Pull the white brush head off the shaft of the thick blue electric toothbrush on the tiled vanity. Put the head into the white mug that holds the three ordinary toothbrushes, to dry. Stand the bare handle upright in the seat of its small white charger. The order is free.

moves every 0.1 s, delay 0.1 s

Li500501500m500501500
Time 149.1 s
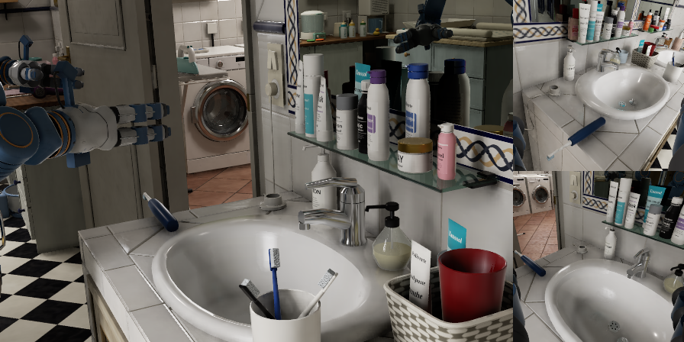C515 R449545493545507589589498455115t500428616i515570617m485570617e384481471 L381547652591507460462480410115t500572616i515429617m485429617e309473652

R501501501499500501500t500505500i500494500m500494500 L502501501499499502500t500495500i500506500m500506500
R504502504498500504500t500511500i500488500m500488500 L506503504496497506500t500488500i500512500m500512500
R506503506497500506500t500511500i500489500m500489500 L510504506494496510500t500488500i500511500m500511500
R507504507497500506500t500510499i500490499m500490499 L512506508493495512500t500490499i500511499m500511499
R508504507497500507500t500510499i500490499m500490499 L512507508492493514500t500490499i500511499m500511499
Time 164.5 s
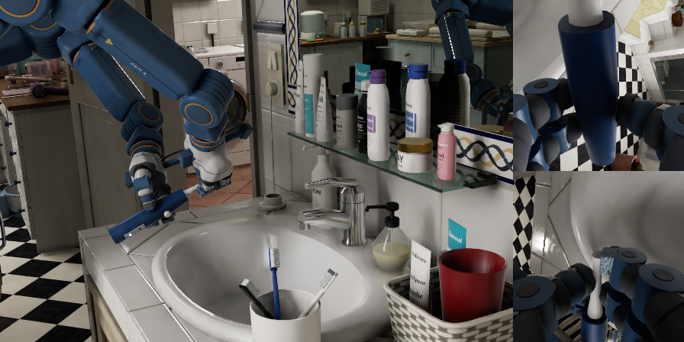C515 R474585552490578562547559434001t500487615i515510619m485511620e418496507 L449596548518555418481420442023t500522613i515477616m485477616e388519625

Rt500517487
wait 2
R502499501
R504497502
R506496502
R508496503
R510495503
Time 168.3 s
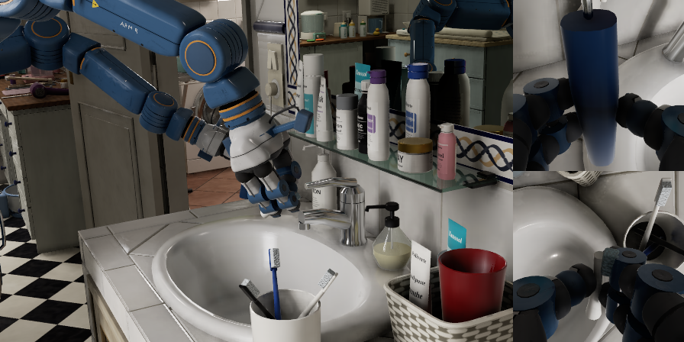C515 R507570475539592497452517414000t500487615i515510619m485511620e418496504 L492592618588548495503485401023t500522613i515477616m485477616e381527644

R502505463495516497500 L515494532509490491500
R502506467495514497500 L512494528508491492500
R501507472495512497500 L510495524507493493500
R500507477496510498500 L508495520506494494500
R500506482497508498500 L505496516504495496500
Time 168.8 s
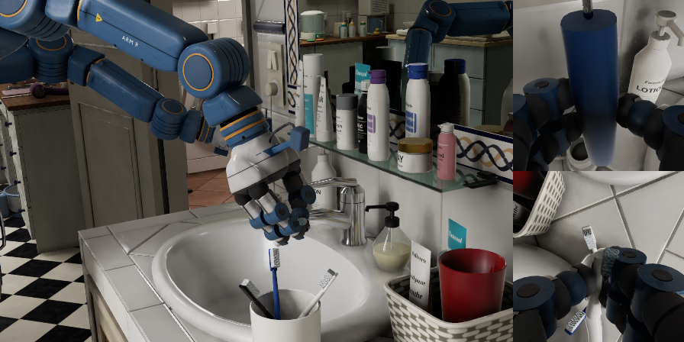C515 R509574457540589478431513428000t500487615i515510619m485511620e421502503 L499589634593534516517499402023t500522613i515477616m485477616e382534643

R500504490 L503497508502497498500
R500501497499501499500
hold
R499499501500500500500 L499499500
hold
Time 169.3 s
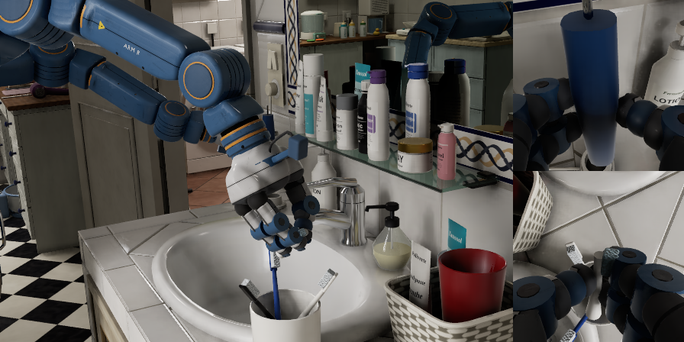C515 R509575453541587474428513432000t500487615i515510619m485511620e422505503 L500589637593531520521501402023t500522613i515477616m485477616e383536642

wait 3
R499499499
hold
hold
L499498500
R501504502 L500501501
R503513506 L501505503
R505521509500500499500 L501508504
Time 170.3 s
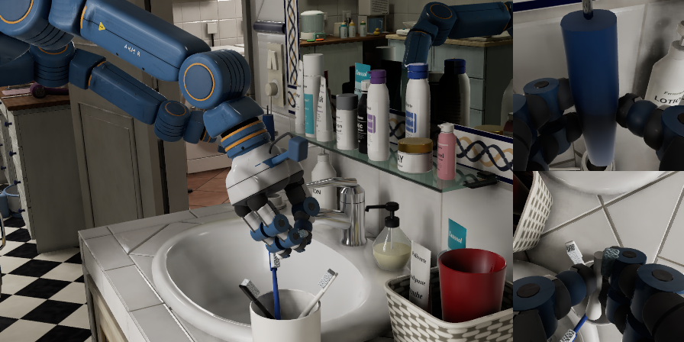C515 R509576454541588474428513432000t500487615i515510619m485511620e422505503 L500589637593531520521501402023t500522613i515477616m485477616e383536642

R505526510 L502509504499500500500
R502527510500500499500 L502508504
R499526509 L501508503
R497523509500499499500 L500507502
R495520507 L500506501
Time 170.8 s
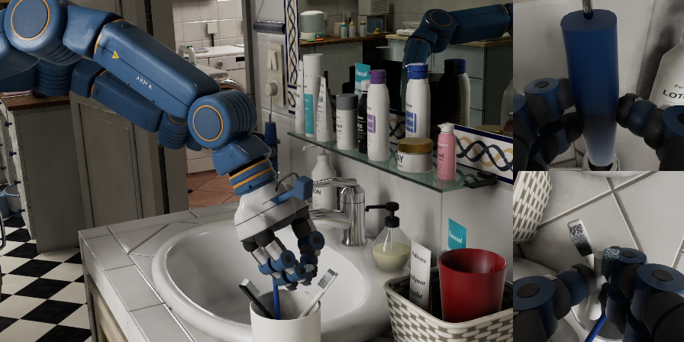C515 R511591459542587474428514432000t500487615i515510619m485511620e425512506 L501594639593531520521500402023t500522613i515477616m485477616e383541641

R495517506 L500505500
R495514505 L499505500
R496509503i501483489m501481488 L499503500
R498503501 Li499518490m499516491
hold
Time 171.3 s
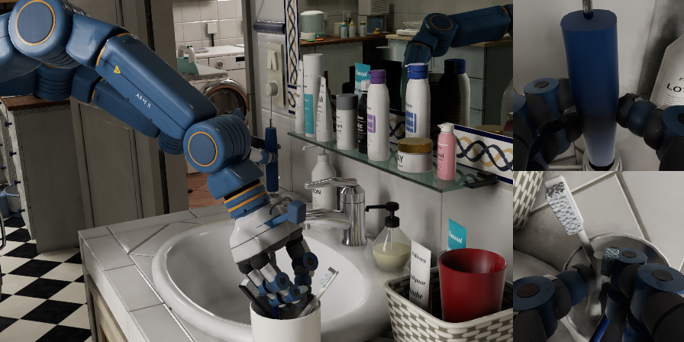C515 R509598462542587474429514431000t500487615i515510619m485511620e426513507 L501597640593531520521500402023t500522613i515477616m485477616e383544641

hold
hold
R500500500 L500500500
R501501501 L501501501
R500502501500501500500 L501503501
L500505500
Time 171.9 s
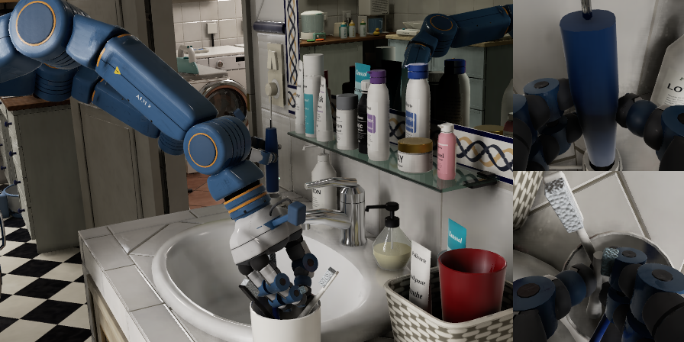C515 R509599462542587474429514431000t500487615i515510619m485511620e426514507 L502597640593531520521500402023t500522613i515477616m485477616e384544640

Rt500509495i500491495m500490494 L499505499
R500499500t500501500i500499500m500499500 L499504500
Rt500499500i500502498m500502497 L500504500500499499500
Rt500499499i500504498m500504498 L500505500
Rt500498499i500503497m500503497 L499506499
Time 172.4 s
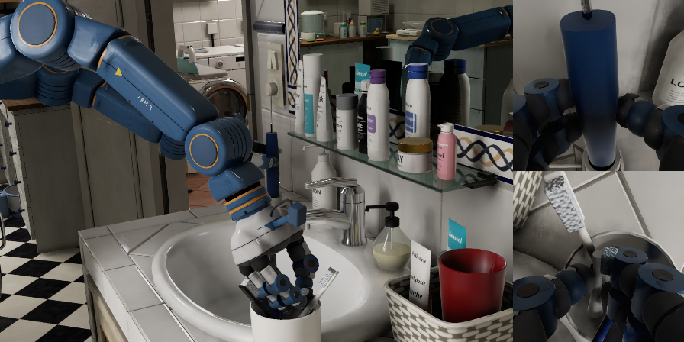C515 R509599462542587474428514432004t500486616i515511620m485512621e426514508 L502600640593531521522500402023t500522613i515477616m485477616e384547639

Rt500498499i500503498m500503498 L499505500
L500504500
Ri500503500m500502499 L500505500
Rt500499501m500502500 L499505499
Ri500502501m500501500 L499505499
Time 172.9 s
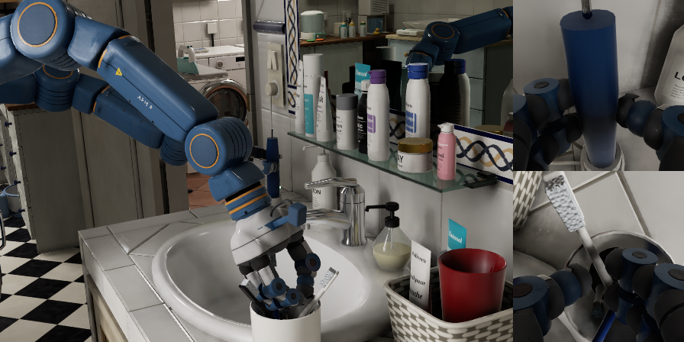C515 R509599462542587474428514432009t500483615i515514616m485515617e426514508 L502603640593530521522500402023t500522613i515477616m485477616e384550638

Rt500499501 L500505500
L500505500
L500499500
L500499500
hold
